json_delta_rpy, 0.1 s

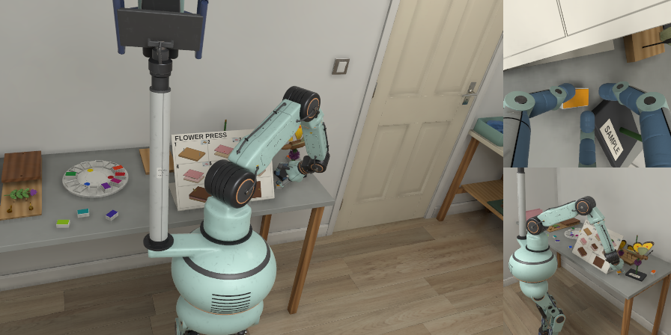R 462 -313 51, 57 38 -73, 79 -52 34, 32, tips 0 -24 146, 20 12 146, -21 13 146. Base. Camera -1079 207 1113, 82 -20 -54, -16 -98 12

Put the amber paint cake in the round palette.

{"arm": {"position": {"x": 1.6, "y": -0.2, "z": -2.2}, "grip": 0.17, "thumb": {"thumb_x": 0.0, "thumb_y": 1.3, "thumb_z": 0.0}, "index": {"index_x": -1.1, "index_y": -1.1, "index_z": 0.0}, "middle": {"middle_x": 1.6, "middle_y": -1.4, "middle_z": 0.0}}}
